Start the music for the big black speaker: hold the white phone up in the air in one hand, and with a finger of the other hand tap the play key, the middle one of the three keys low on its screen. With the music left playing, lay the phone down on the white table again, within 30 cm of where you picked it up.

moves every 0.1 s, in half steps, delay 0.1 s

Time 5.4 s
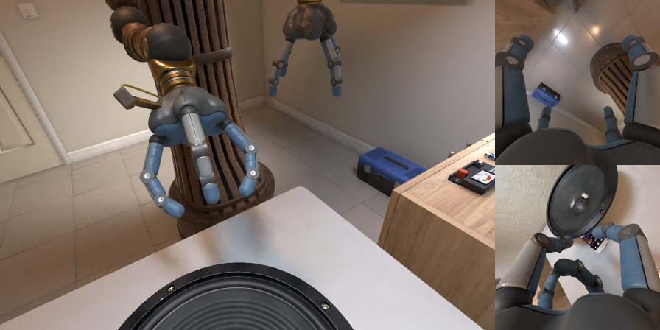C535 R478566329527562426482579559000t500475679i552500679m500474614r448500679e410522474 L533560436500600500413500451195t500610679i610500679m500390679r390500679e454495504

R504488495499488502500e482494474
R501492496500488503500e467492467
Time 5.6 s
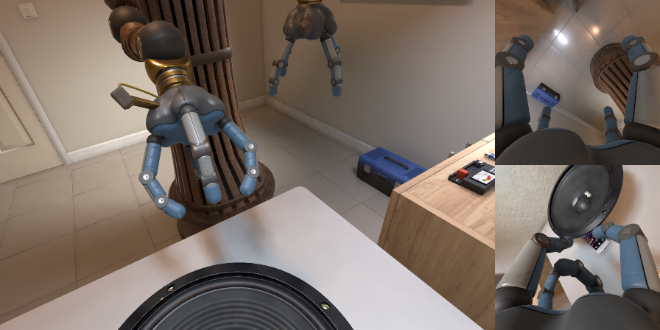C535 R479565328530562427479578558000t500475679i552500679m500474614r448500679e410522473 L533560436500600500413500451195t500610679i610500679m500390679r390500679e454495504

R498494493502488501500e462490461
R503492492502488501500e460488457
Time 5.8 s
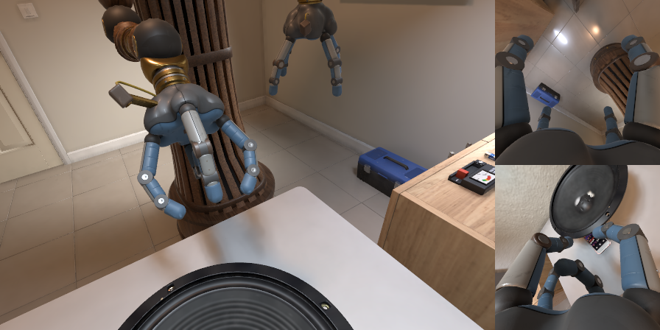C535 R479565328532562429476578558000t500475679i552500679m500474614r448500679e406521470 L533560436500600500413500451195t500610679i610500679m500390679r390500679e454495504

R501494496502488501500e454484455
R498496496503486502500e447480451
